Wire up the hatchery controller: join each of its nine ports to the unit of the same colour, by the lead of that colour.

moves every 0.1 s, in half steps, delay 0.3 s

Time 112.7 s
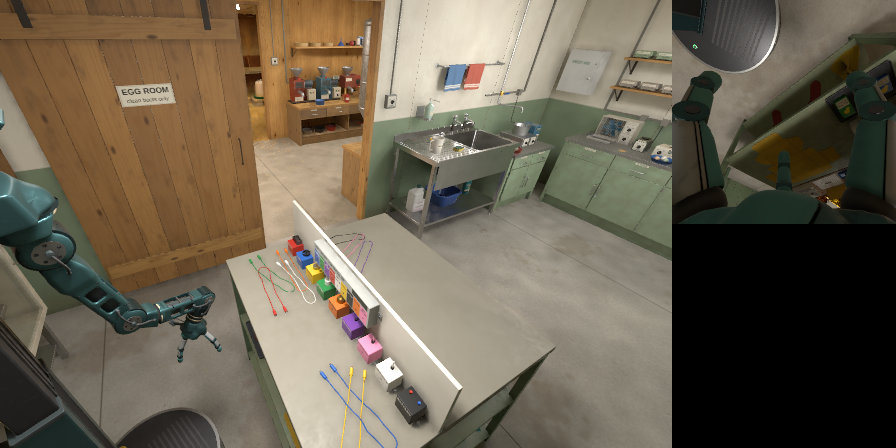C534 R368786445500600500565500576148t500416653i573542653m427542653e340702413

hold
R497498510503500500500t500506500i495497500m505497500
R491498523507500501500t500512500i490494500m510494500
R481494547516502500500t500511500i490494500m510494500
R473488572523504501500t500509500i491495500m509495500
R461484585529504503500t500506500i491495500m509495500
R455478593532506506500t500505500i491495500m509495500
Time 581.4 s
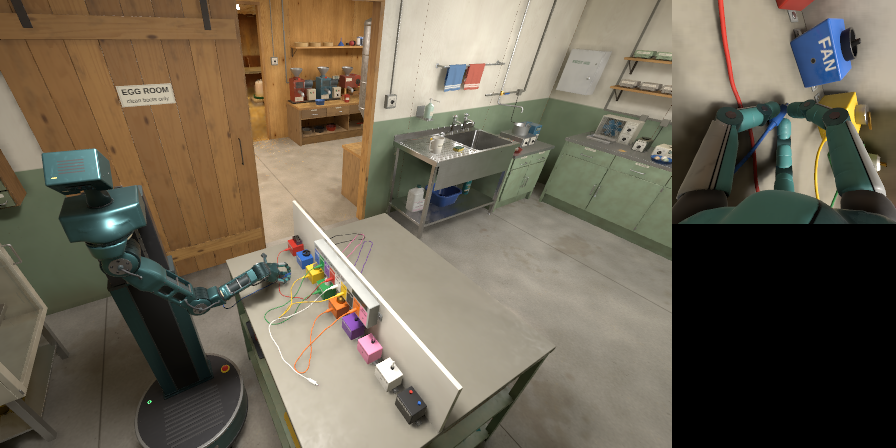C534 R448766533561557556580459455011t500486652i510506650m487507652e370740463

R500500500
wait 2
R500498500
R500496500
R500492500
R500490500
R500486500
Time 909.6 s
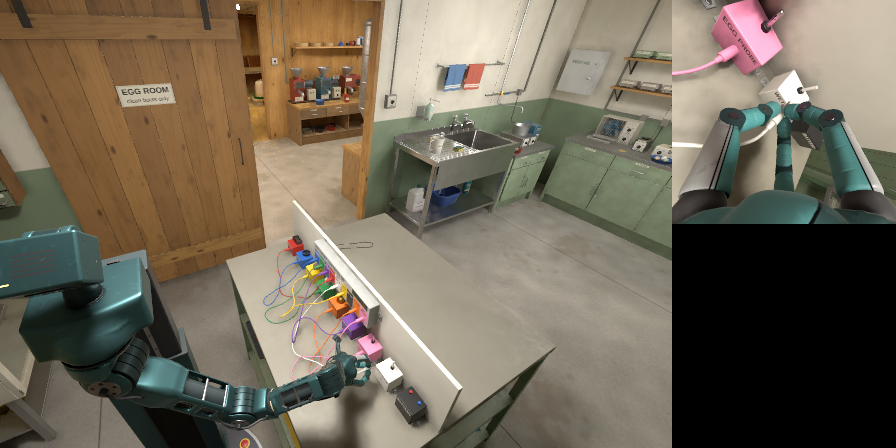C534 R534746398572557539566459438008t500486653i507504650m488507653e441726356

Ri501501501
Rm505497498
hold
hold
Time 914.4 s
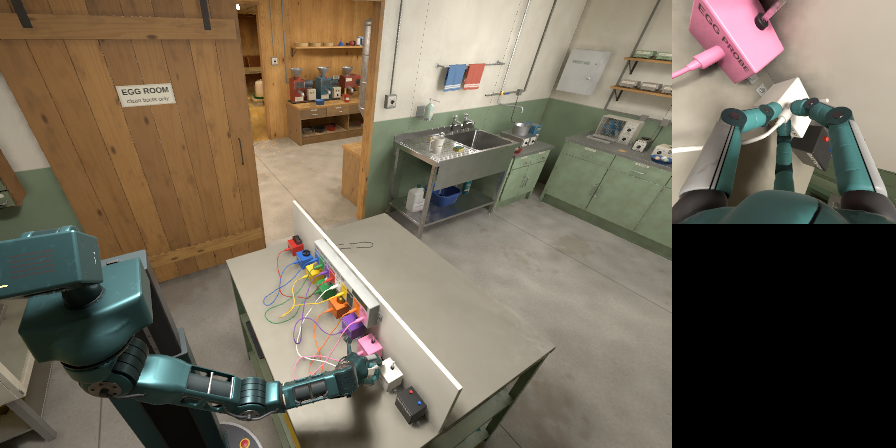C534 R541752402572558539567459438009t500489651i514508652m490506652e446720358

R459496478
R467500483
hold
hold
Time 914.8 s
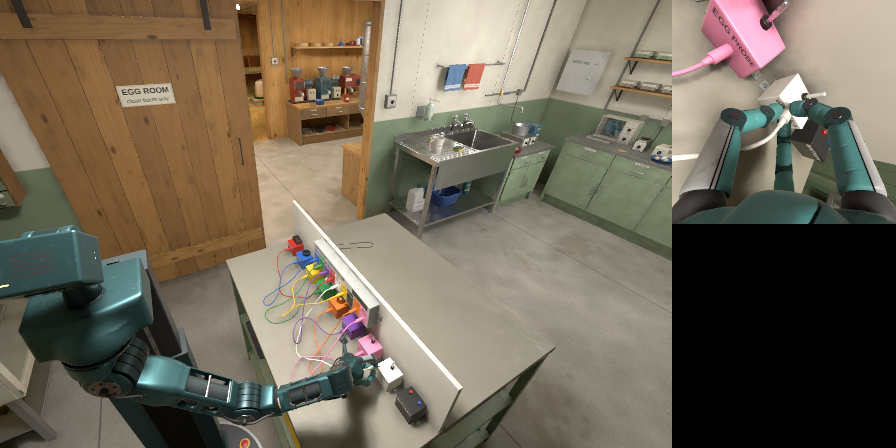C534 R535750398572558539567459438009t500490651i514508651m490506652e441726356

hold
hold
hold
R502518491505500491500t500510495i486492492m516490490
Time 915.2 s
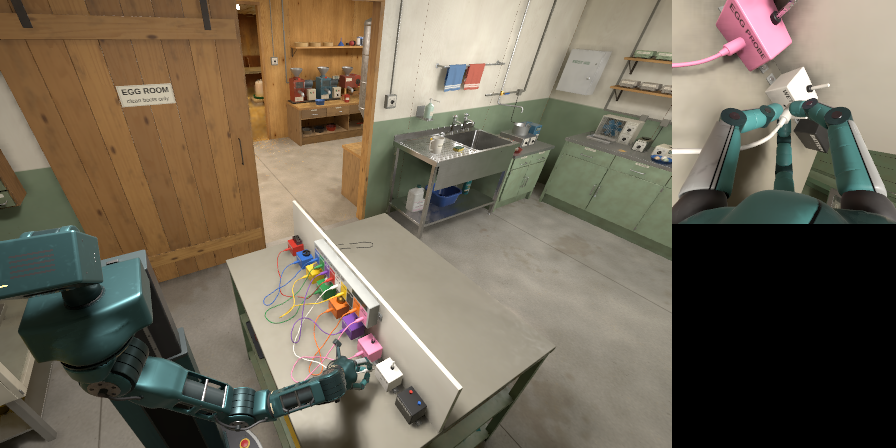C534 R532750397572558539567459438009t500490651i514508651m490506652e440728356

R504536483510500479500t500517490i477487484m524485481
R505546478512500476500t500521487i472484480m529483476
R505544478514500475500t500519488i474485481m527484478
R504544480512500476500t500520488i473485481
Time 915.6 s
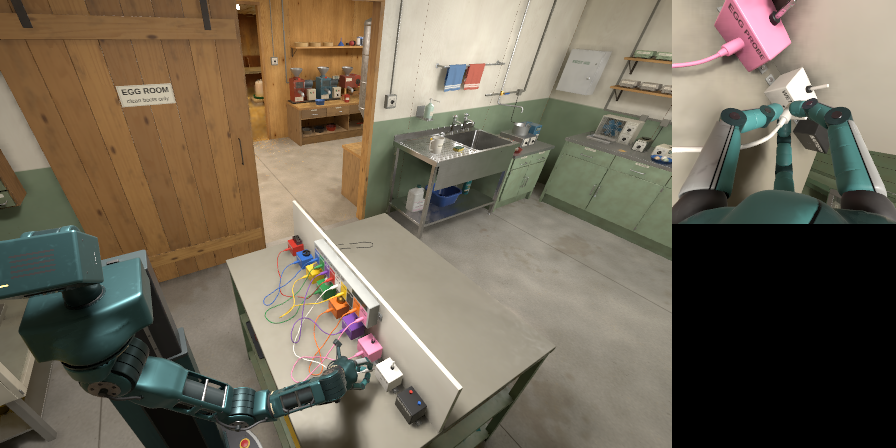C534 R533752396574554541565458437008t500490651i514508651m490506652e437731354

R504540483510500479500
R503524490506500487500
hold
hold
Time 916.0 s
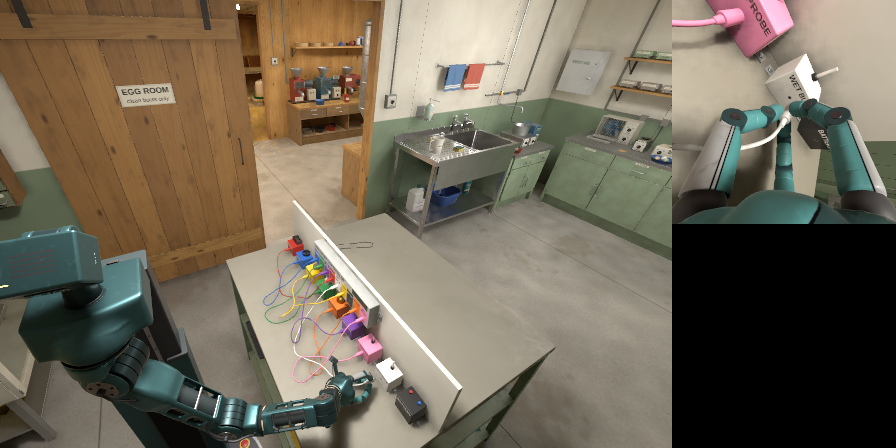C534 R534761392582536545558453433007t500491650i514508651m491505651e431735351

hold
hold
R506502502501496498500
R512504505504492495500
R516504506504490493500
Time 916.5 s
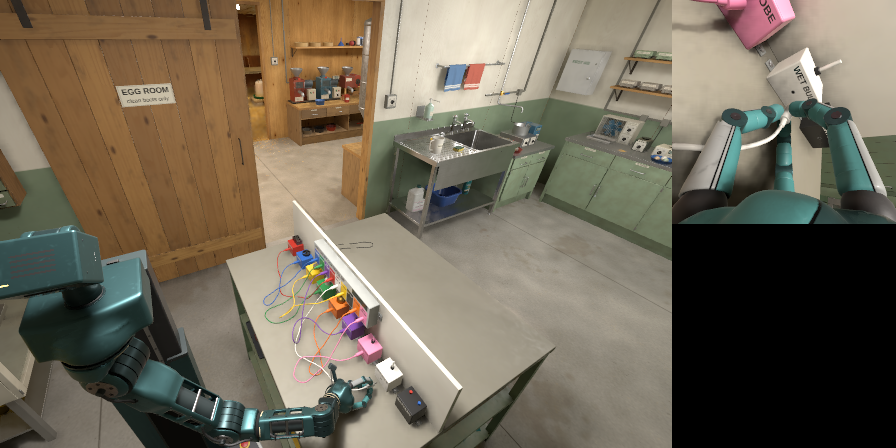C534 R535763391583532546556452432007t500491650i514508651m491505651e430736350

R515506507504490493500
R515502507502494494500
R512500505501496498500
R510500506
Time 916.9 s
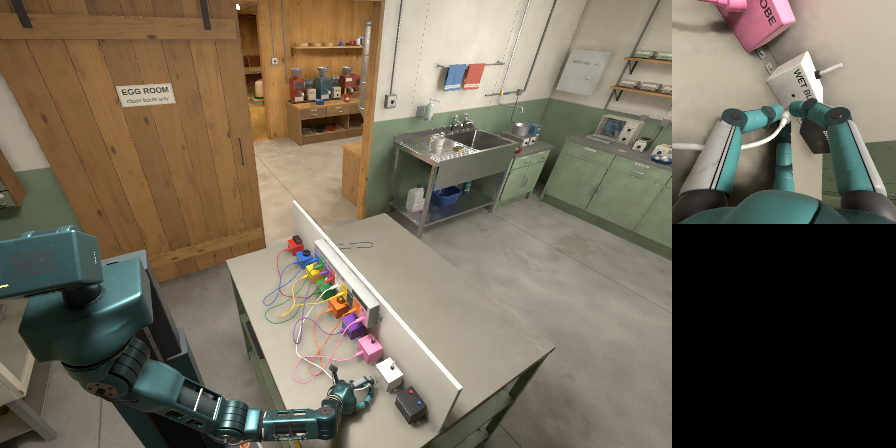C534 R536764392582528550557452434007t500491650i514508651m491505651e434733350

R509500505
R509500505t500521486i472484478m529483476
R510498503
R509498502t500524484i468482474m532482472
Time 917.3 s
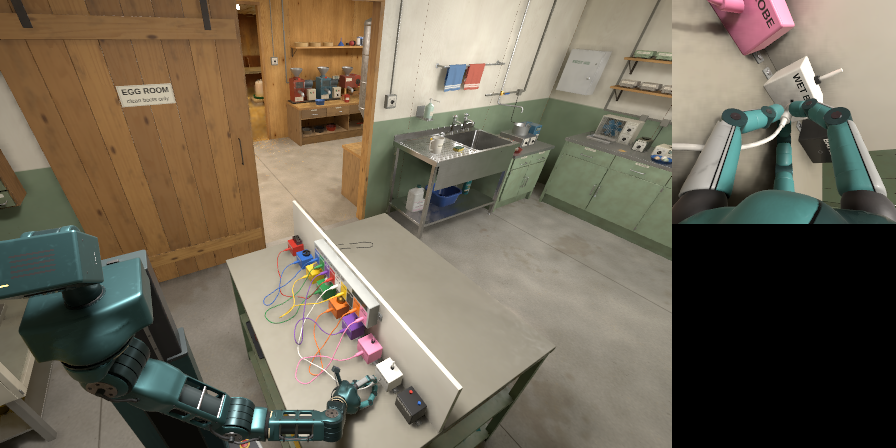C534 R539764394580526554559452435007t500491650i514508651m491505651e438729350

Rt500526481i466480470m535480467
Rt500527480i464479468m536479465
hold
R502500501
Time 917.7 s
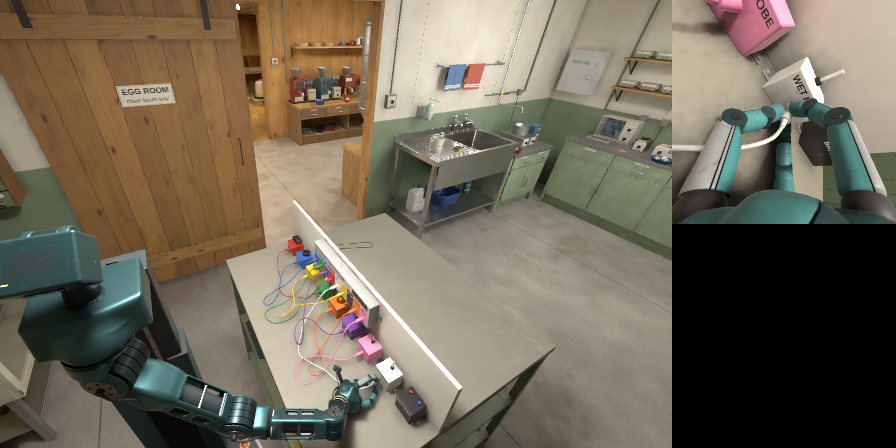C534 R540764394580526554559452435006t500492650i513508651m491505651e440728350

R503500503500502497500
R503500505501504496500
R508500506
R510500506501502498500
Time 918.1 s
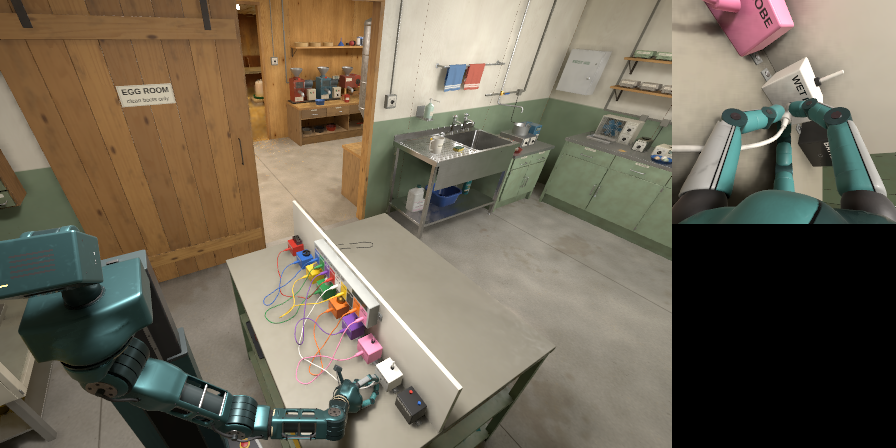C534 R540764394580526553559452435006t500492649i513508651m491505651e439728350

R513500509501502498500
R518500510503504497500
R519500511
R522500511500502497500
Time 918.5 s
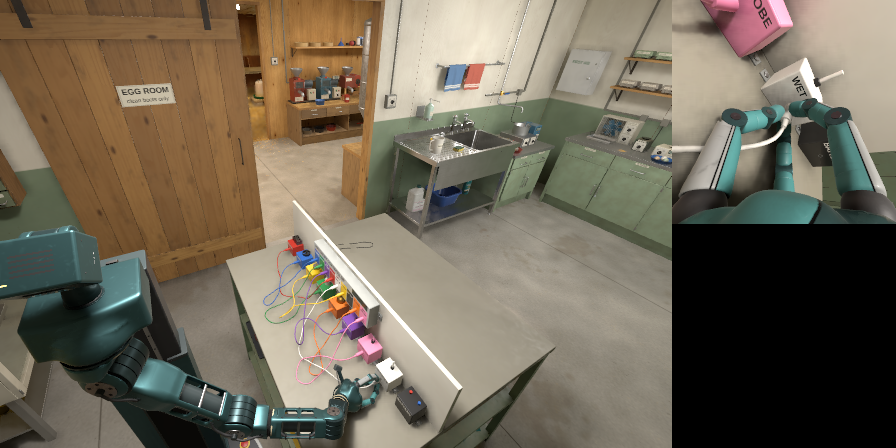C534 R541764395582524552556451434006t500492649i513508651m491505651e440728351

R522498511500502497500
R524498512501504498500
hold
hold
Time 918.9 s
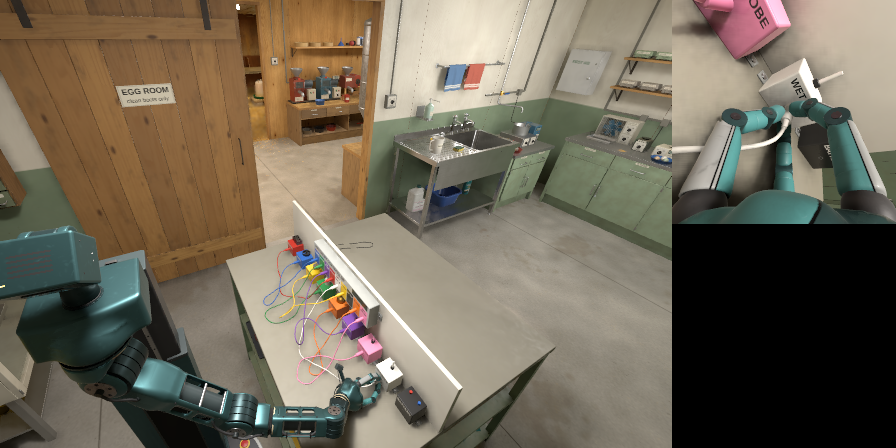C534 R542764396583522551555451432005t500493649i514508651m492505650e441727352

hold
hold
hold
R516498509
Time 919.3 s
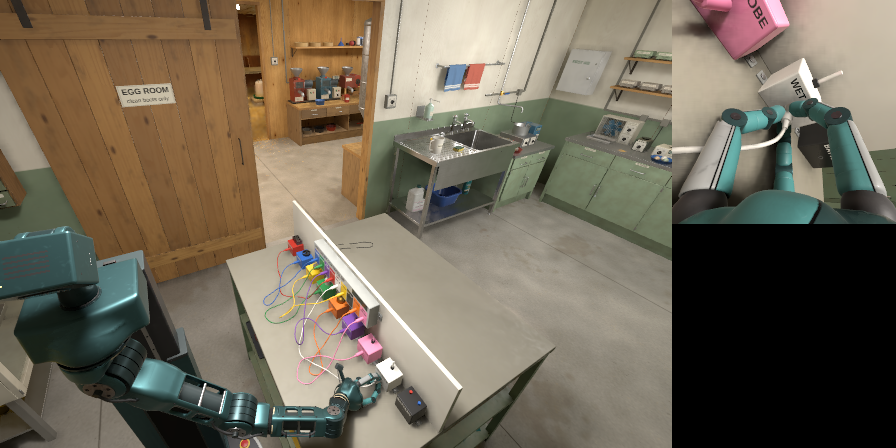C534 R542764396584521550554451431005t500493649i514508650m492505650e441727352

R509498505
R506498502
R502498501t500525482i464479469m535480467
R502498501t500517489i472484479m526485478
Rt500501498i489493494m508496494
Rt500488503i502501501m493504501
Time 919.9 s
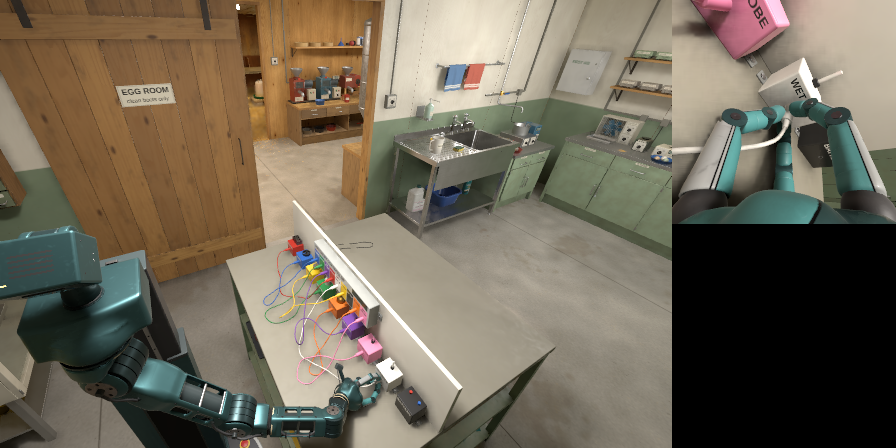C534 R542764396584521550553451431005t500493649i514508651m492505650e439729352

Rt500487504i504502502m491505502
Rt500487504i505503502m490505503
Rt500495502m494503502
Rt500499500i501501500m498501500
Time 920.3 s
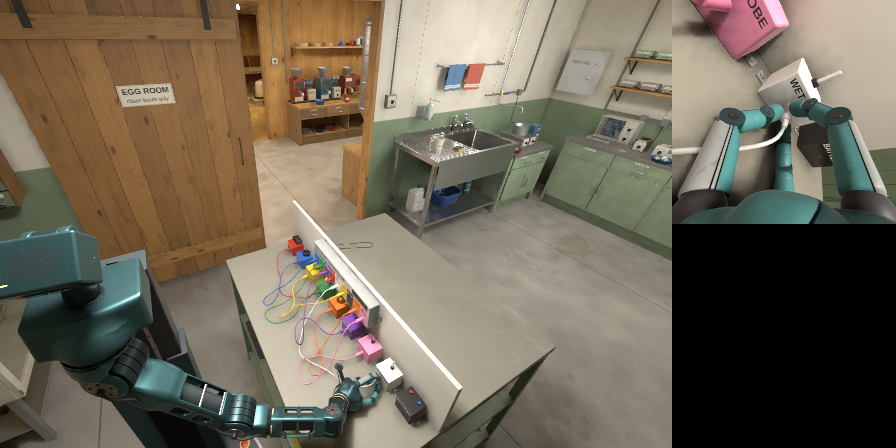C534 R542764396584521550553451431013t500486650i514508651m488507651e439729352

Rm501500500
hold
Rt500501500
R498500499t500499500i501501500m499501500
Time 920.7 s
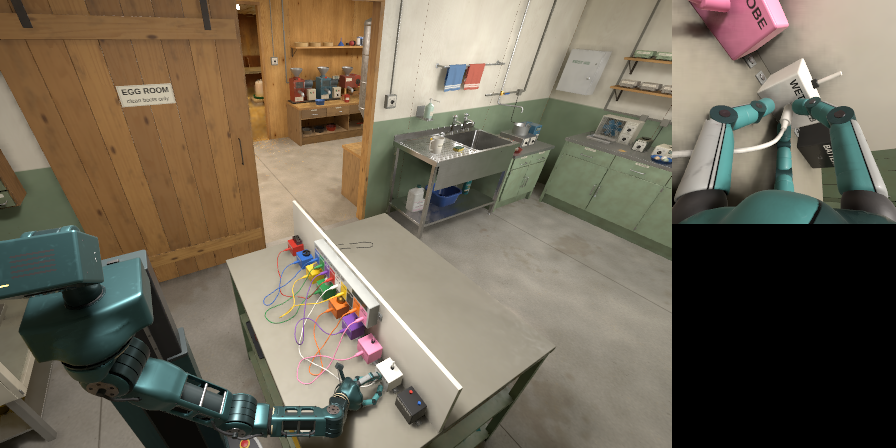C534 R542764396584521550553451431026t500478653i518510653m481511652e439728352

R494496498
R490492494t500498500
R479486487
R469482481
R458480475
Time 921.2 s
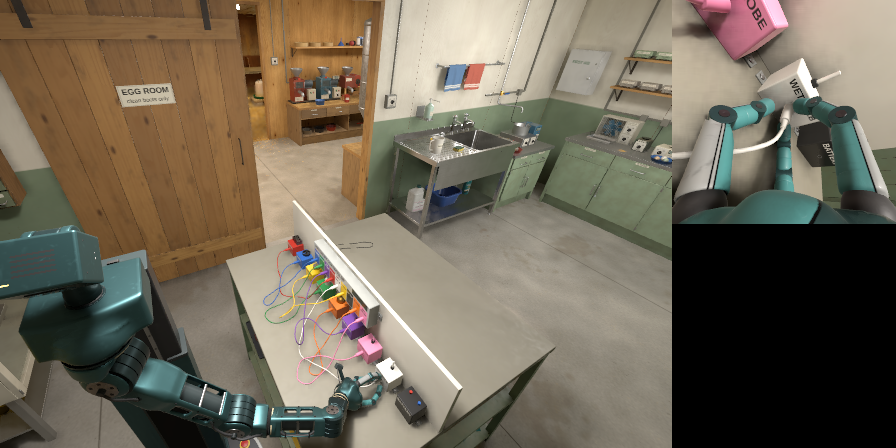C534 R541763395584521550553451431027t500478653i519511652m481511653e438730351

R449476470t500501500
R444474468499500502500
R441470468496500505500
R444464470494500510500
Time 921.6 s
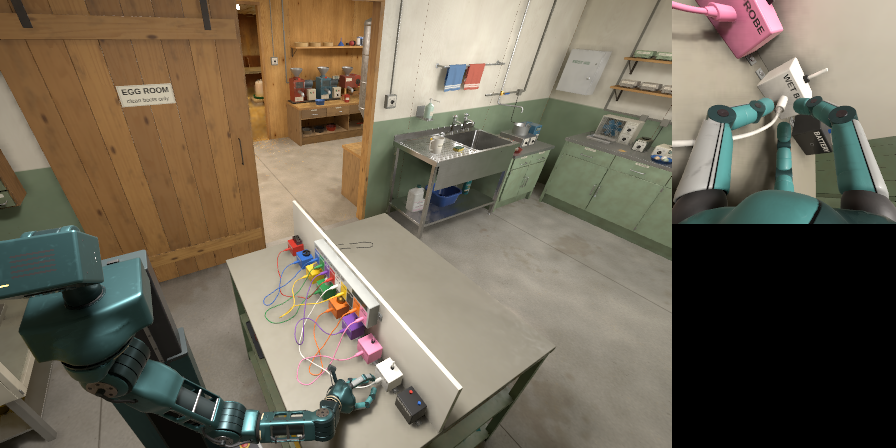C534 R535760391584522550553451431028t500477653i519511652m481511653e431735350

R445456472490502518500
R447450476488504524500
R450444476487506528500
R463434484489508522500
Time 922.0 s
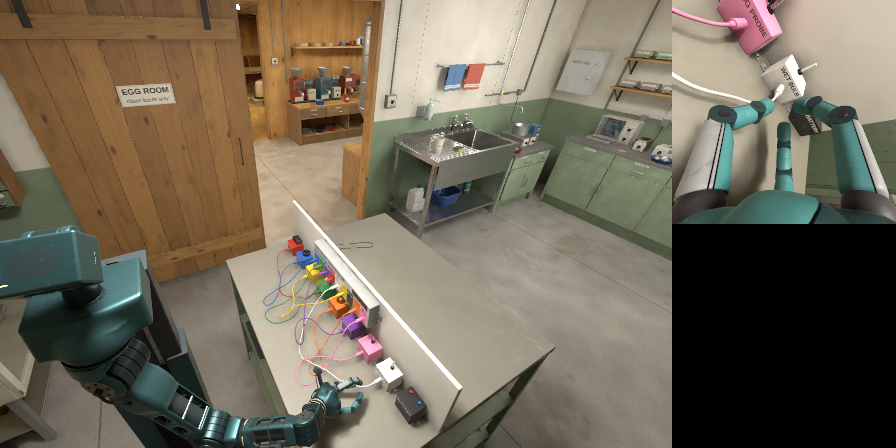C534 R521752383582530548557452433027t500478653i519511652m481511653e419742347

R479424497493508515500
R500416516499510507500
R518406528504514498500
R527400536506514492500
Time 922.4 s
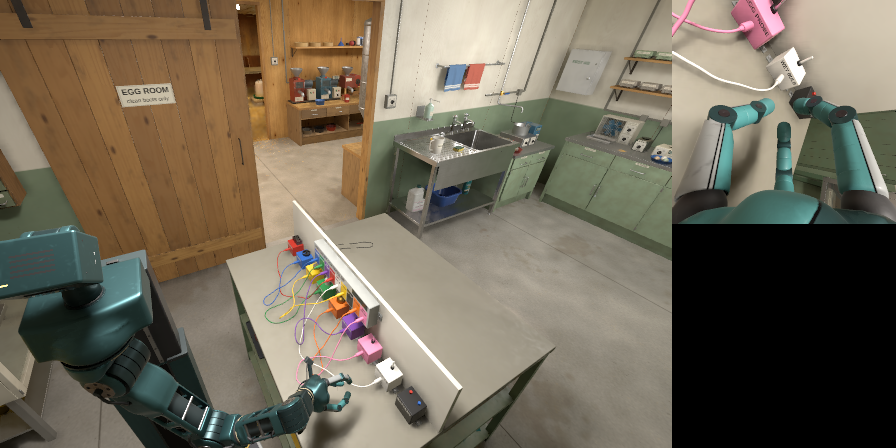C534 R512739380579547540560456434027t500478653i519511652m481511653e422740347

R530398539508514491500
R533398539509514489500
R533398539509516489500
R531400537509516489500
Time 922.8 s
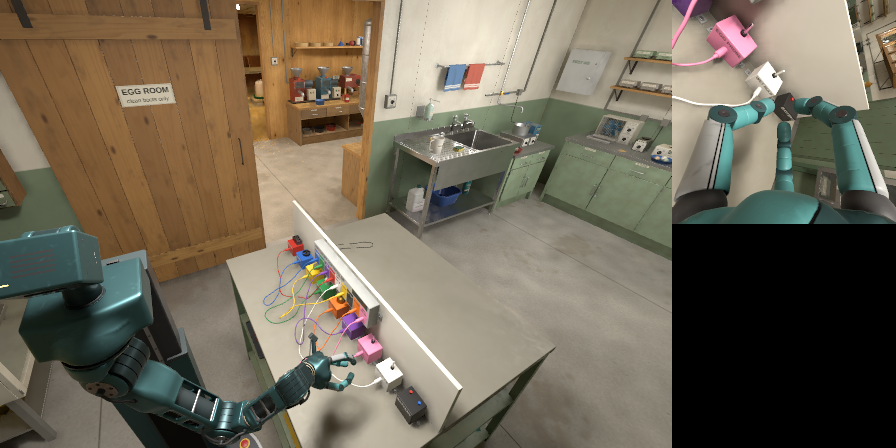C534 R517718386584543534552457426027t500478653i519511652m481511653e433734352

R530400539509514489500
R532400540509514489500
R533398539508516491500
R531398537506516490500
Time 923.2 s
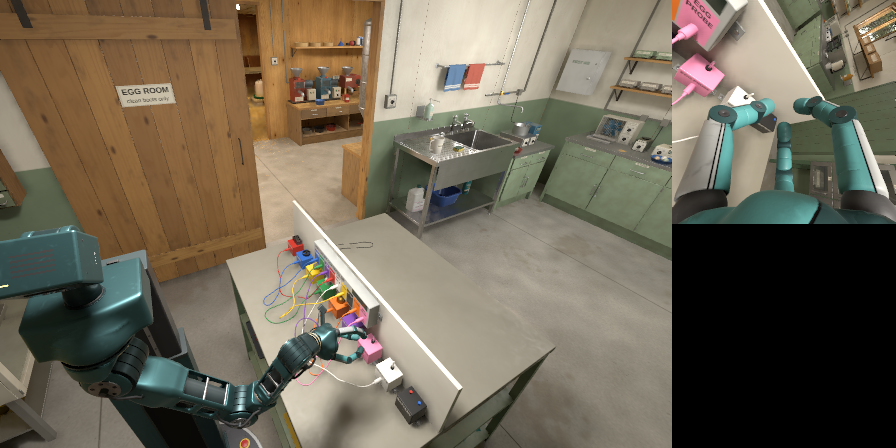C534 R524697394590535526540459418027t500478653i519511652m481511653e443724359

R530400539508516488500
R530400539509514489500
R531400537509514489500
R531398537508516488500
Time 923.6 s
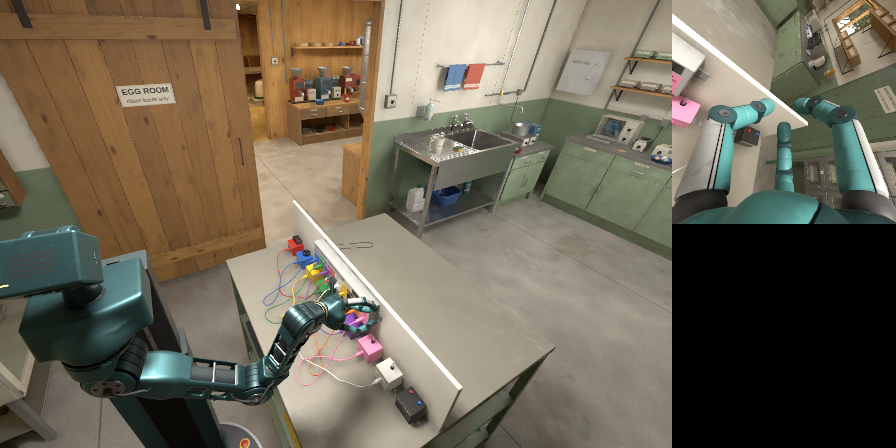C534 R531675402595527517527461412027t500478653i519511652m481511653e451711368

R530400539506516490500
R530398539508514491500
R530400539509514489500
R530404536509514489500
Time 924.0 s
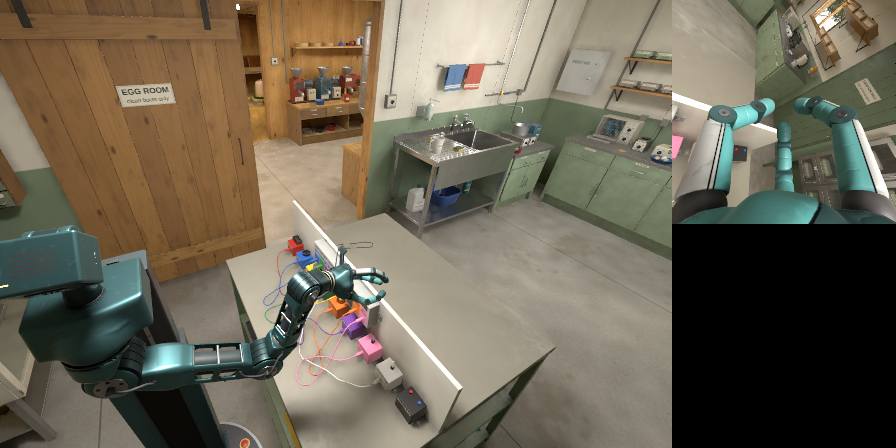C534 R538653410598519508514465408027t500478653i519511652m481511653e456695378

R528410535508514491500
R520430525505510491500
R514454517502506494500
R506478508
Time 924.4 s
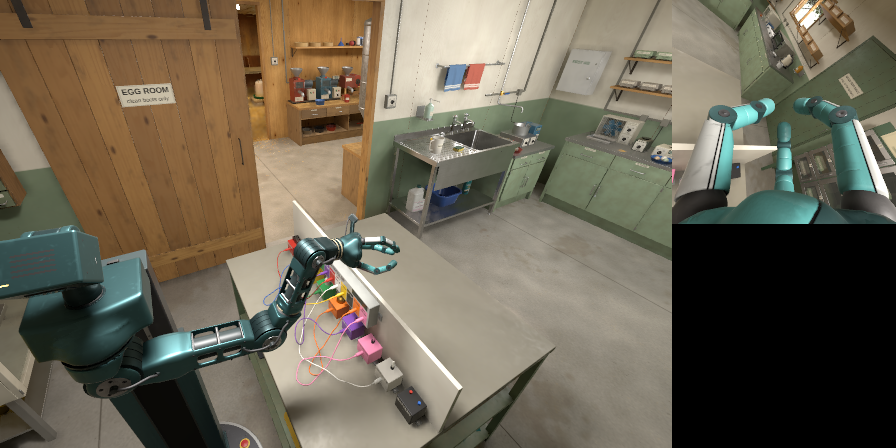C534 R544635417599513499504470405027t500478653i519511652m481511653e457681385

R502492501501502498500
hold
R500502500
hold
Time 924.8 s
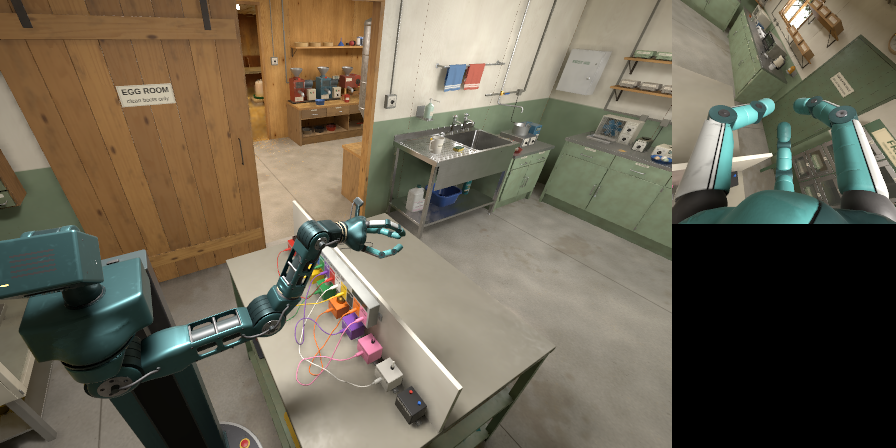C534 R546626420599510495498471404027t500478653i519511652m481511653e457671389

B497500500
B491500500
B484500500
B478500500
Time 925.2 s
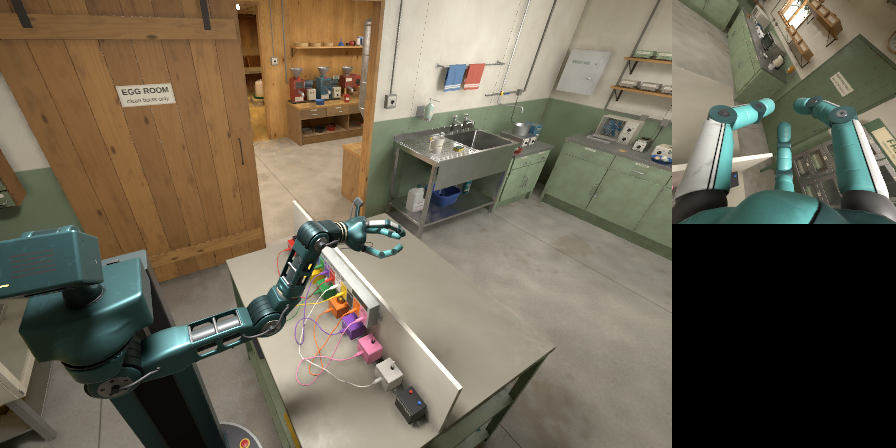C534 R546626420599510495498472404027t500478653i519511652m481511653e456671389

B472500500
B466500500
B460500500
B455500500
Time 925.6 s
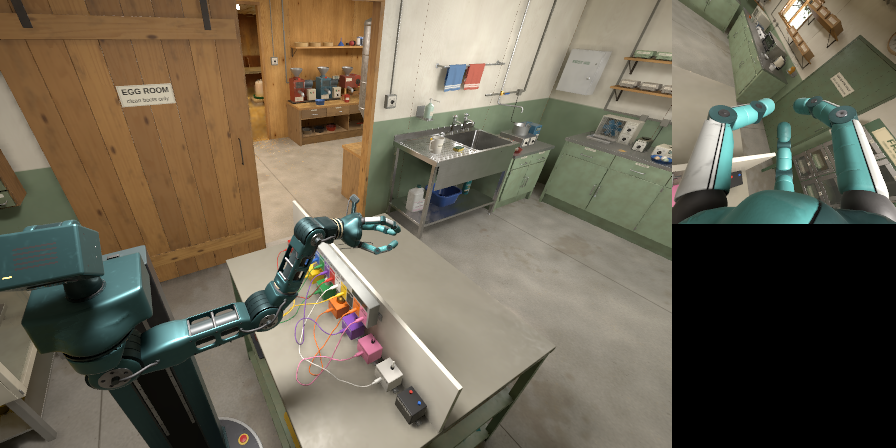C534 R542626428599510495498472404027t500478653i519511652m481511653e452671397

B450500500
B446500500
B441500500
B437500500
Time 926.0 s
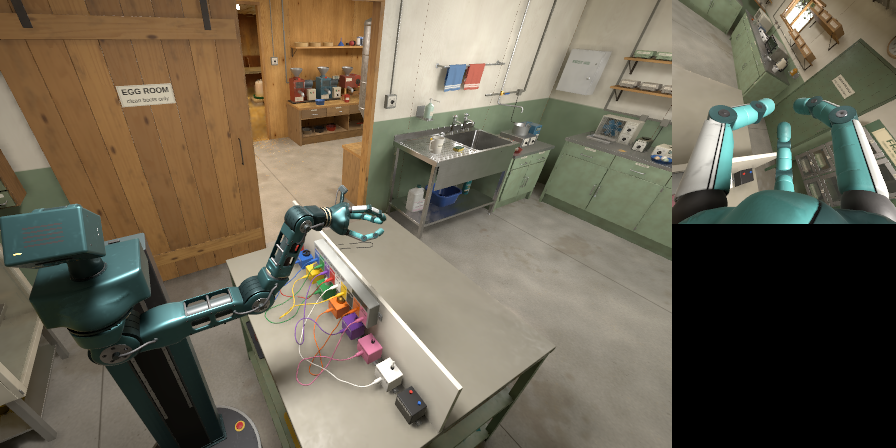C534 R533626444599510495498472404027t500478653i519511652m481511653e443671413

B434500500
B431500500
B429500500
B427500500
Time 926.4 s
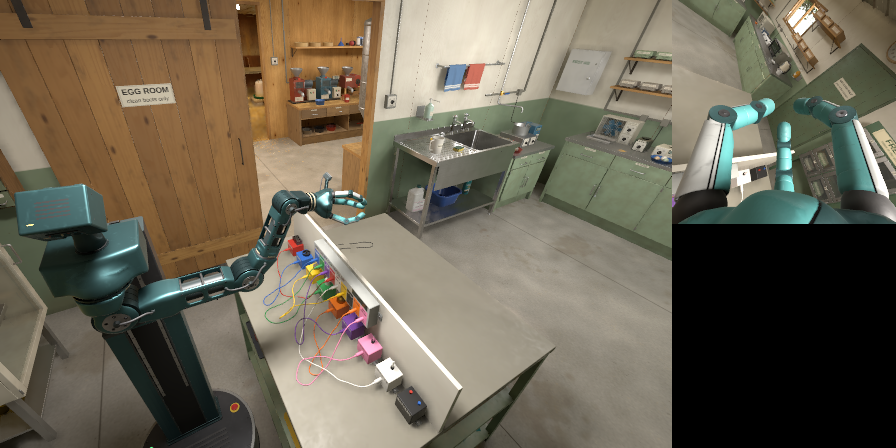C534 R520626467599510495498472404027t500478653i519511652m481511653e431671436

R500500500 B426500500
B424500500
B424500500
B425500500
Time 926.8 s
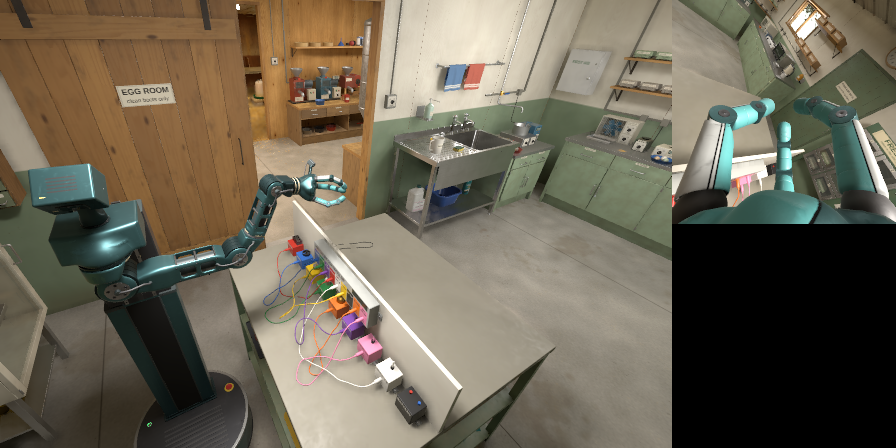C534 R506626494599510495498472404027t500478653i519511652m481511653e416671464

B426500500
B428500500
B430500500
B433500500
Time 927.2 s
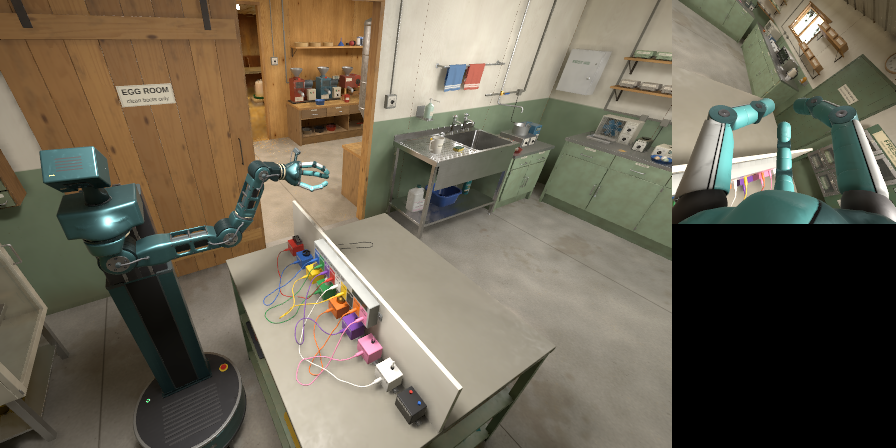C534 R492626519599510495498471404027t500478653i519511652m481511653e404671485

B436500500
B439500500
B443500500
B448500500
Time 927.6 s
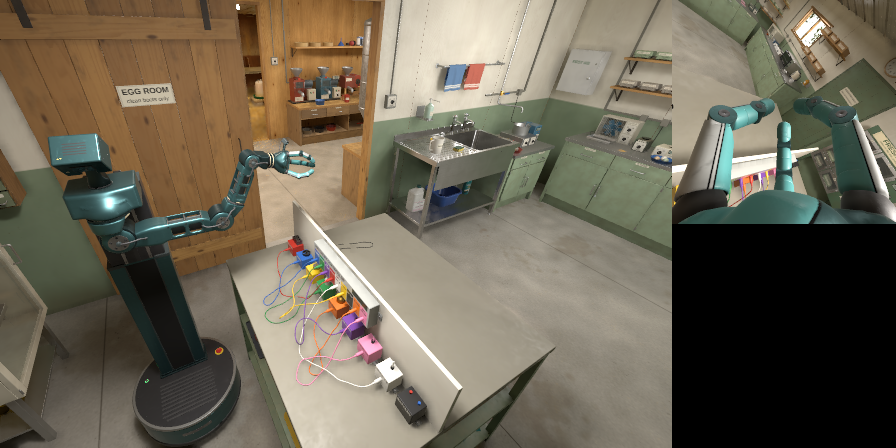C534 R476626548599510495498471404027t500478653i519511652m481511653e387671517

B453500500
B458500500
B463500500
B469500500
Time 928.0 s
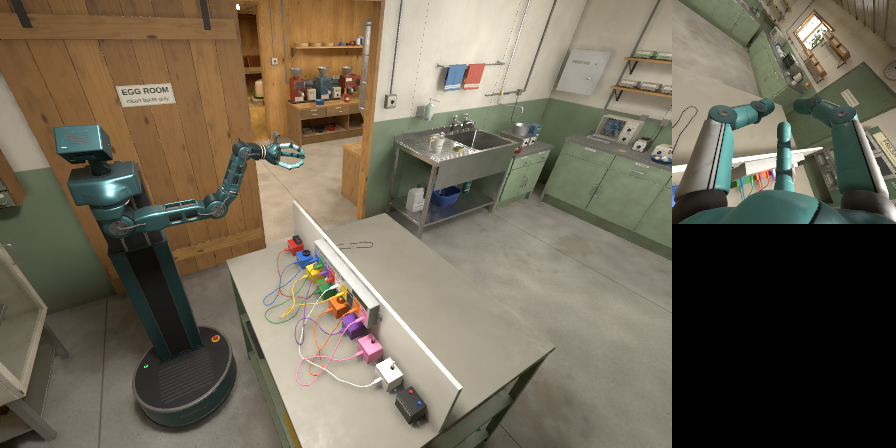C534 R465626568599510495498471404027t500478653i519511652m481511653e376671537

B476500500
B482500500
B488500500
hold
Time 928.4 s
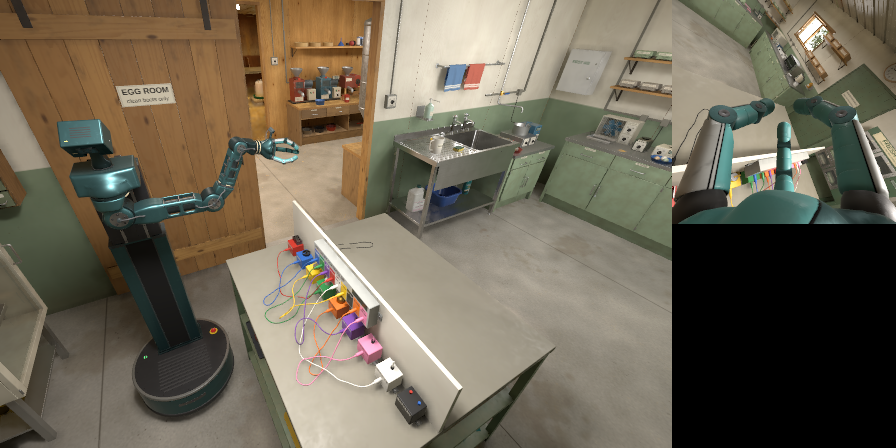C534 R459626580599510495498471404027t500478653i519511652m481511653e369671549

B498500498
B496500492
B492500484
B488500477
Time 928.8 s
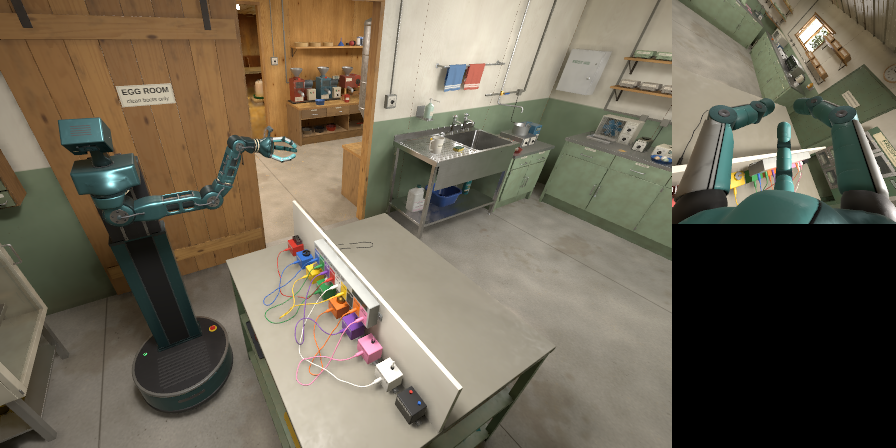C534 R457626583599510495498471404027t500478653i519511652m481511653e368671551

B484500470
R497498500 B481500464
B478500457
B475501450
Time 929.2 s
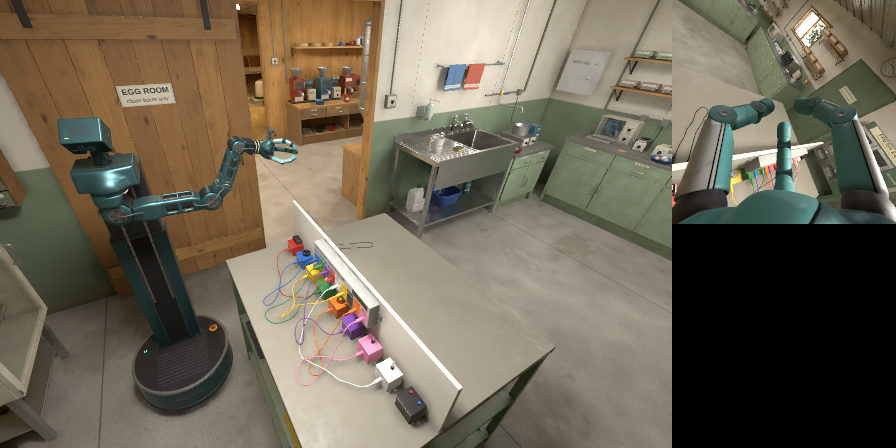C534 R458626576599510489492472404027t500478653i519511652m481511653e367671550

B472501444
B469501439
R499500502 B466502435
B464502429
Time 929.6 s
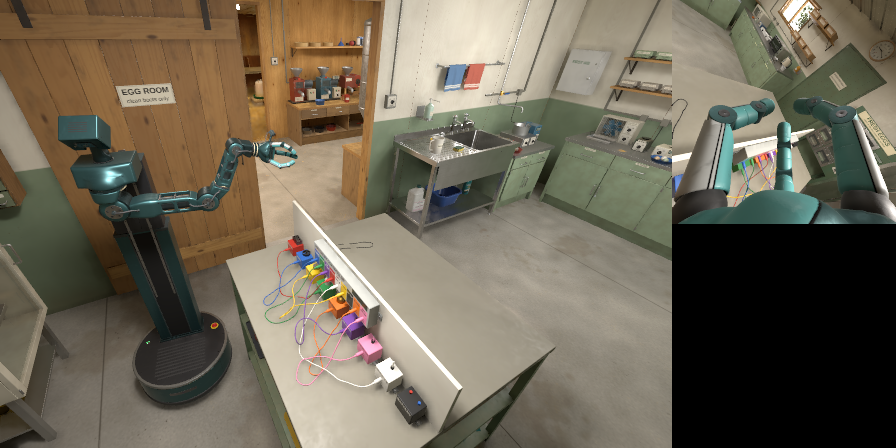C534 R459626559596510475479472407027t500478653i519511652m481511653e365671547

B462503426
B460503422
B458503419
B457503418
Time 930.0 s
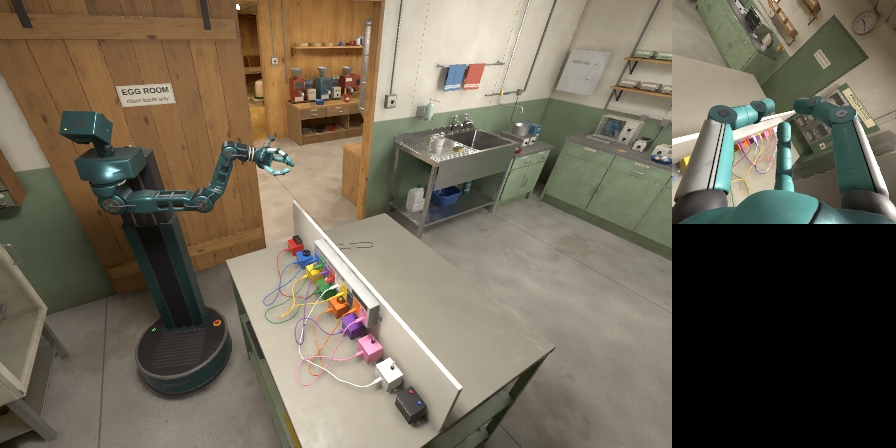C534 R455626538589510456461471413027t500478653i519511652m481511653e361671544

B456504415
R500500500 B456504413
B455504414
B455504415
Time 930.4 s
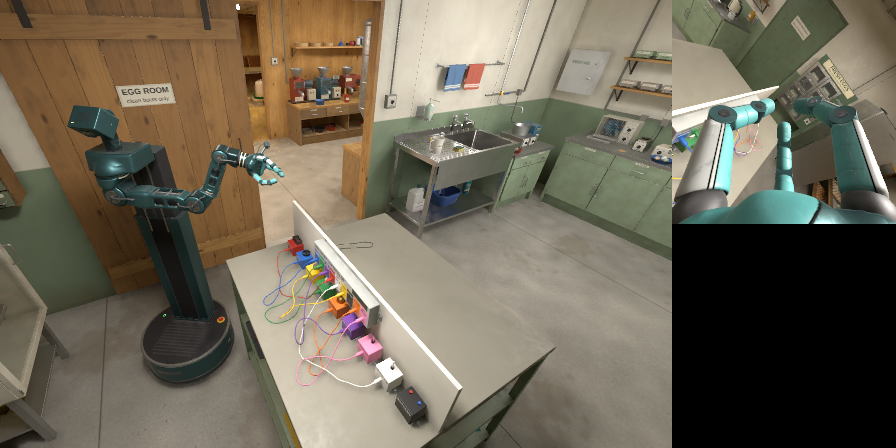C534 R447626516578510439443472423027t500478653i519511652m481511653e357671542

B455504415
B456504416
B457504418
B458504420
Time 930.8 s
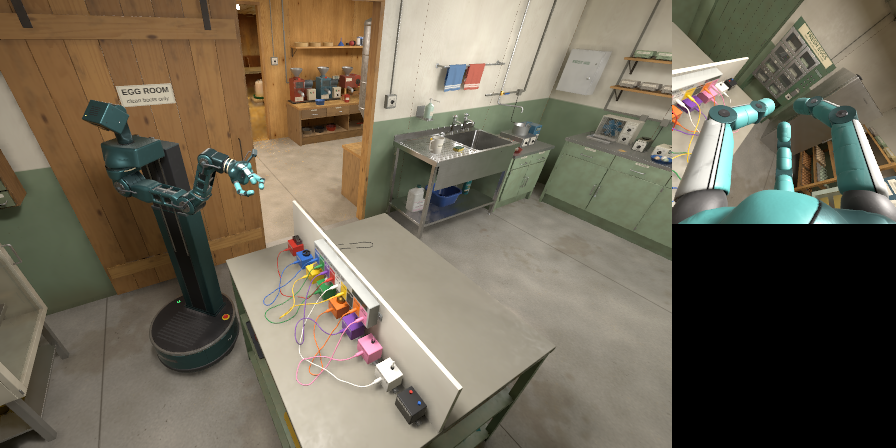C534 R428626489557510419423472443027t500478653i519511652m481511653e349671540

B459504424
B461503427
B463503431
R502500501 B465503434
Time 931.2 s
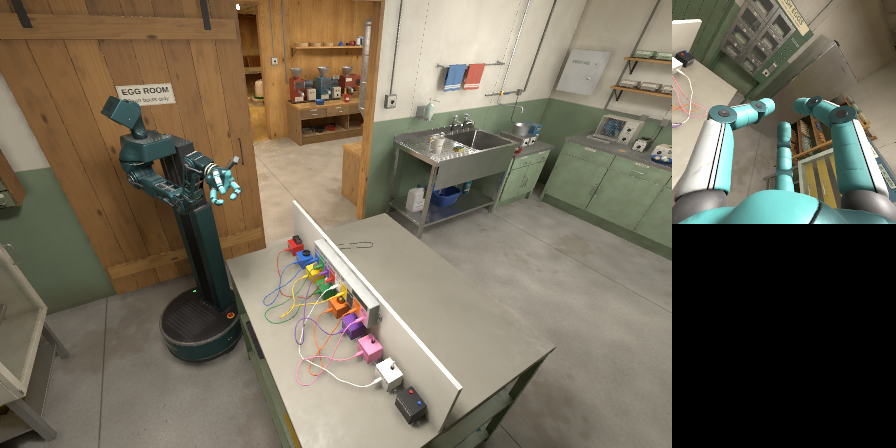C534 R407626472536510407412472463027t500478653i519511652m481511653e343671541

B468503438
R501500498 B471502445
B474502452
B476502456
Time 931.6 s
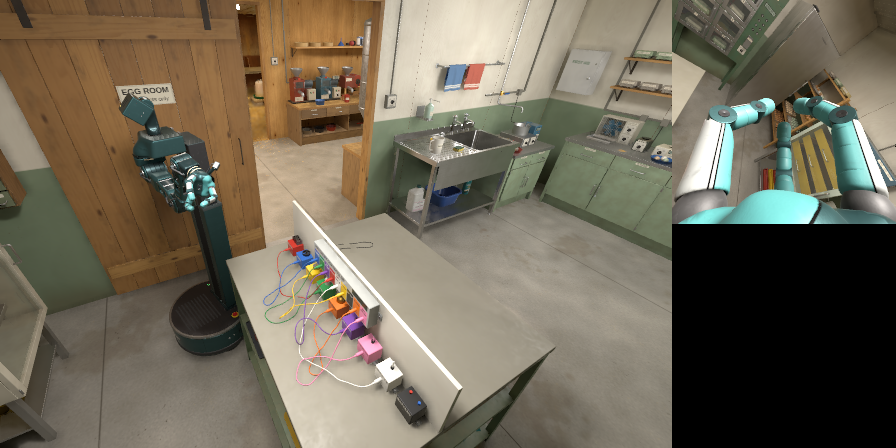C534 R387626462516510402406471481027t500478653i519511652m481511653e338671542

R500500500 B479502461
B483502468
R500500500 B487501475
B490501481
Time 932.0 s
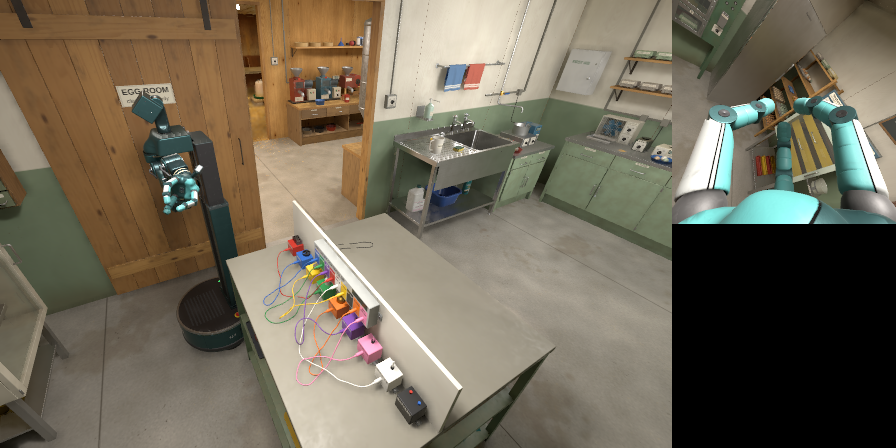C534 R373626457503510401404471495027t500478653i519511652m481511653e335671544

R498500499 B494501488
R502500501 B497501494
hold
hold
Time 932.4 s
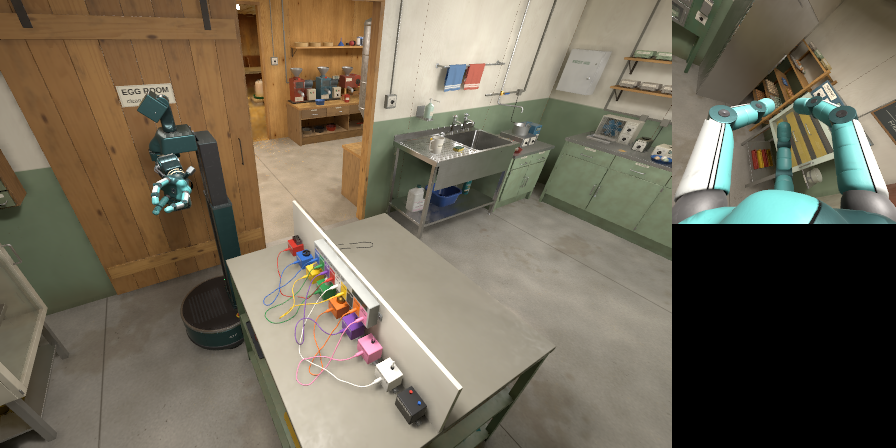C534 R368626456497510401404471500027t500478653i519511652m481511653e335671545

hold
B499500500
B494500500
B488500500
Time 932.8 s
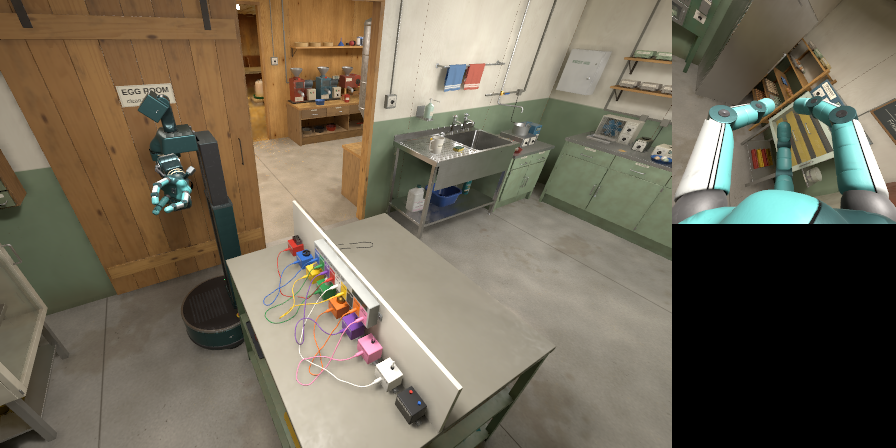C534 R368626456497510401404471500027t500478653i519511652m481511653e335671545

B480500501
B474500504
B467500506
B461499506
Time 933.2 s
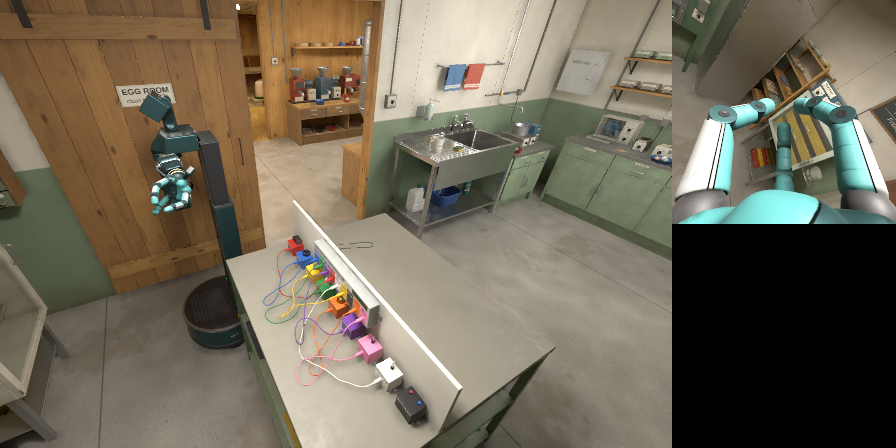C534 R369627457496510401404472501027t500478653i519511652m481511653e338671547

B455499506
B450499504
B445499503
B440499502
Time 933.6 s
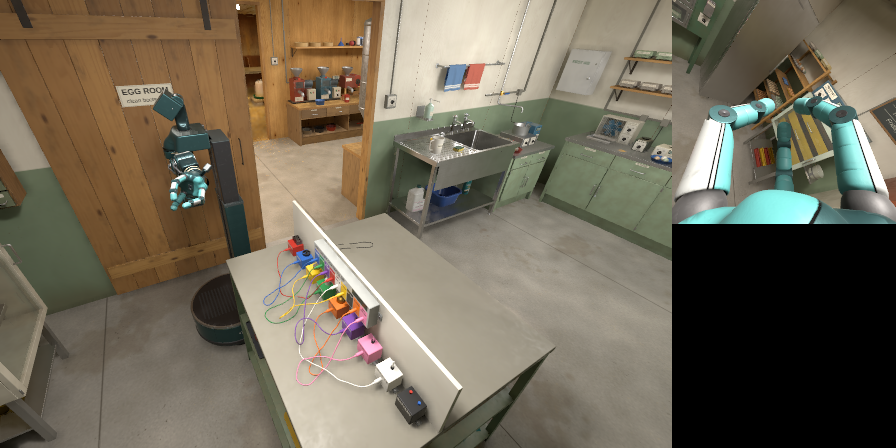C534 R384627465496510401404472501027t500478653i519511652m481511653e352671555

B436499501
B432499500
B430499499
B428499499
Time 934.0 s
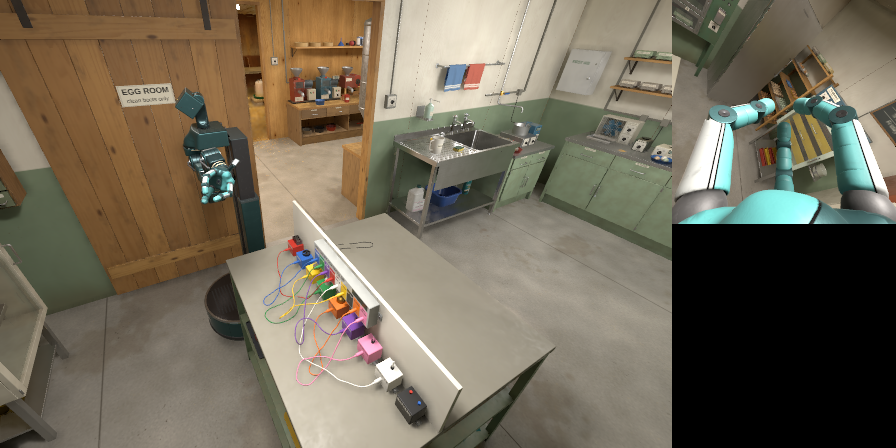C534 R406626478496510401404472501027t500478653i519511652m481511653e374671567

B427499498
B426499497
B426499496
B426499496
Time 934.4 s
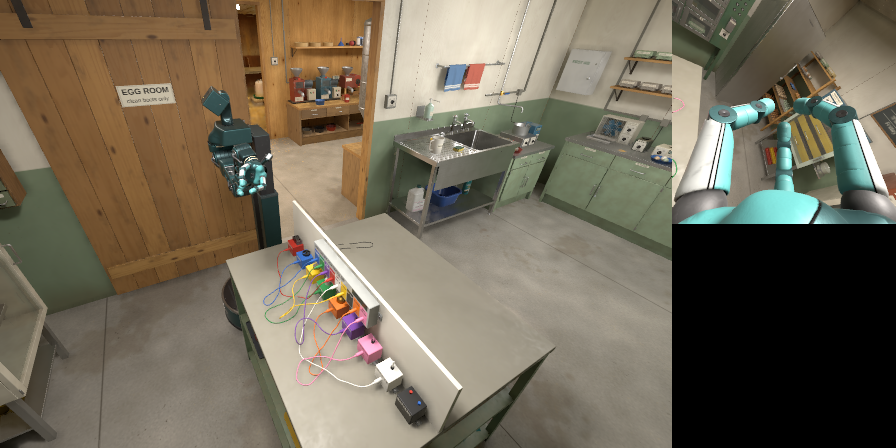C534 R433626493496510401404471501027t500478653i519511652m481511653e401671582

B427500496
B429500496
B432500497
B435500498
